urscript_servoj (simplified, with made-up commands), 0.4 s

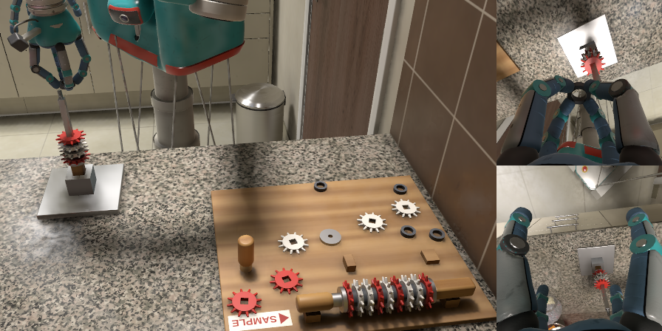R joints 100 13 -52 86 97 -110 5, 350 60 1178, 0 0 -100, 0 100 0, 126, tips 0 -73 123, 72 0 123, 0 72 123, -72 0 123. L joints 90 72 -67 101 -73 100 33, 445 304 1157, -2 0 -100, 95 -30 -2, 20, tips 0 17 123, 17 0 123, 0 -17 123, -16 0 123. Torso joints 499. Base. Camera 800 1115 1568, -57 -57 -59, -70 71 0
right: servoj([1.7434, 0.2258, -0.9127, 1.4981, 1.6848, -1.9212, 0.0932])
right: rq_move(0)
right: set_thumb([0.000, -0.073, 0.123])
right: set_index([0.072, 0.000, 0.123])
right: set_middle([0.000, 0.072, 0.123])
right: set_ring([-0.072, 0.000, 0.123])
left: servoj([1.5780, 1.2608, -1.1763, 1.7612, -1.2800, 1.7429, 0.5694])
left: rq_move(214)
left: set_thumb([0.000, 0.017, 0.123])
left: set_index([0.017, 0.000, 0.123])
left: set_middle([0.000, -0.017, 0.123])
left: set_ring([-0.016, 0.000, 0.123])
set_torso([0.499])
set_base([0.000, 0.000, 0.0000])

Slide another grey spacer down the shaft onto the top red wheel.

right: servoj([1.7430, 0.2262, -0.9123, 1.4992, 1.6850, -1.9210, 0.0939])
left: servoj([1.5765, 1.1792, -1.1859, 1.7591, -1.3014, 1.7159, 0.6396])
left: rq_move(243)
left: set_thumb([0.000, 0.003, 0.116])
left: set_index([-0.002, 0.000, 0.113])
left: set_middle([0.000, 0.003, 0.112])
left: set_ring([0.002, 0.000, 0.113])
